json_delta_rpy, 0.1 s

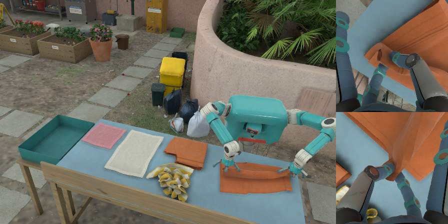R 553 -240 910, -20 2 -98, 97 -11 -20, 0, tips 0 -4 124, 85 0 118, 0 10 123, -75 0 122. L 493 200 869, -25 3 -97, 96 -11 -25, 2, tips 0 4 123, 75 0 122, 0 -12 124, -85 0 117. Base. Camera 1799 -524 2095, -84 -8 -54, -12 99 5

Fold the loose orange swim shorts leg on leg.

{"right": {"position": {"x": 4.6, "y": -0.8, "z": -10.7}, "rotation": {"roll": -0.1, "pitch": 0.4, "yaw": 0.0}}, "left": {"position": {"x": 2.1, "y": -0.1, "z": -5.1}, "rotation": {"roll": -0.2, "pitch": 0.8, "yaw": 0.0}, "grip": 0.00}}
